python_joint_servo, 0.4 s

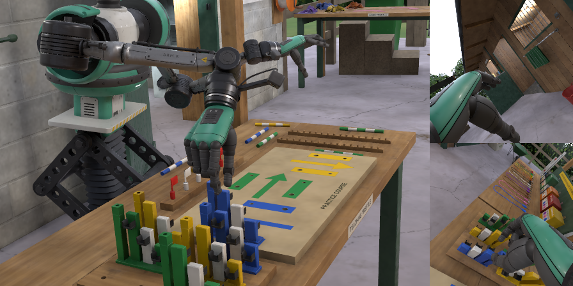R joints 119 68 -123 78 62 -91 113, 503 -589 974, 7 -6 -100, -20 -98 4, 14, tips 15 27 125, 16 67 125, 6 43 74, -10 40 66, -21 39 60. L joints 13 31 -3 120 -31 -62 53, 571 396 1028, 63 43 -65, -53 -37 -76, 96, tips 15 12 123, 21 -106 124, 4 -106 125, -13 -107 122, -28 -104 102. Torso joints 256. Base. Camera 757 -1503 1345, -26 92 -30, 96 26 -6
right.servo_j([2.077, 1.191, -2.140, 1.369, 1.079, -1.582, 1.970])
right.gripper.move(0.014)
right.move_thumb(0.015, 0.027, 0.125)
right.move_index(0.016, 0.067, 0.125)
right.move_middle(0.006, 0.043, 0.074)
right.move_ring(-0.010, 0.040, 0.066)
right.move_little(-0.021, 0.039, 0.060)
left.servo_j([0.231, 0.533, -0.050, 2.090, -0.537, -1.079, 0.927])
left.gripper.move(0.096)
left.move_thumb(0.015, 0.012, 0.123)
left.move_index(0.021, -0.106, 0.124)
left.move_middle(0.004, -0.106, 0.125)
left.move_ring(-0.013, -0.107, 0.122)
left.move_little(-0.028, -0.104, 0.102)
torso.move(0.256)
base.move(0.000, 0.000, 0.000)

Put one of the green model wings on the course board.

right.servo_j([2.022, 1.204, -2.114, 1.055, 1.092, -1.493, 1.733])
right.move_index(0.016, 0.068, 0.125)
left.servo_j([0.237, 0.536, -0.047, 2.096, -0.530, -1.085, 0.920])
torso.move(0.254)
